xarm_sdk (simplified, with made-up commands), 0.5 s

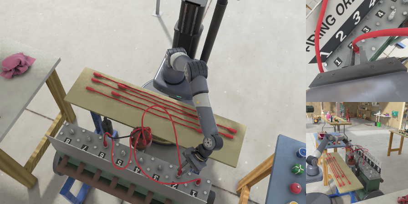R 682 252 113, 53 -37 -76, -57 -82 1, 17. Base. Camera 1100 217 1419, -47 -15 -87, -37 93 4
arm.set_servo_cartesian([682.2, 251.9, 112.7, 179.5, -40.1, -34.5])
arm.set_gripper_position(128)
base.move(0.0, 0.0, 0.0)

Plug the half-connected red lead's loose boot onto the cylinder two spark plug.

arm.set_servo_cartesian([681.4, 251.8, 86.9, 179.5, -40.1, -34.4])
arm.set_gripper_position(3)
base.move(-0.1, 0.1, 0.0)
